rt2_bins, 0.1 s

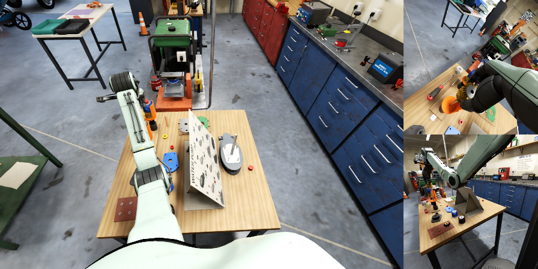R 763 -247 1101, -1 1 -100, 88 -48 -1, 47, tips 22 25 150, 29 92 152, 4 91 152, -16 104 145. Base. Head -42 49. Camera 89 -52 1664, 49 -44 -75, -67 -74 0

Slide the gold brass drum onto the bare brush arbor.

0 128 128 123 128 128 128 185 128 128 128 128 128 128 128 128 128 128 128 128 128 128 128 128 128
